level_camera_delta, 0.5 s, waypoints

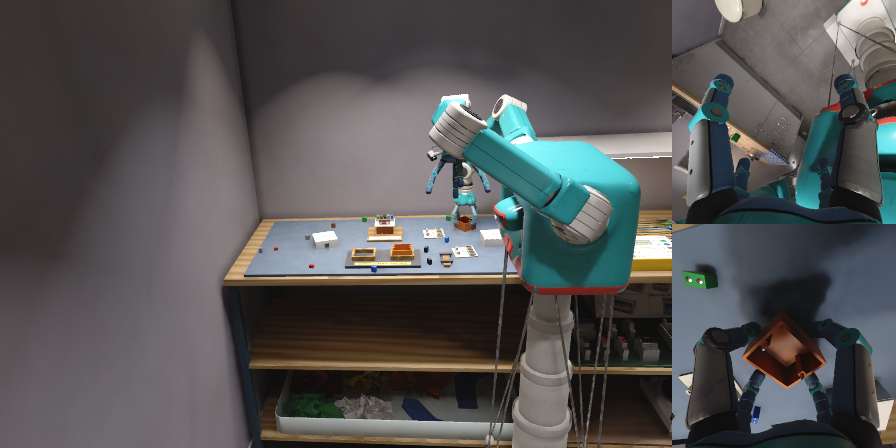R 467 819 2004, 0 100 -1, 45 -1 -89, 70, tips 0 -41 124, 42 0 123, 0 42 123, -42 0 123. L 280 438 1285, -6 87 -49, 10 50 86, 126, tips 0 73 123, 73 0 123, 0 -73 123, -73 0 123. Base. Camera 864, -3 37 93, 100 7 0

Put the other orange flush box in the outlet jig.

R500500500500500500496t500502499i491500500m500498501r509500500 L500500500 B500500500
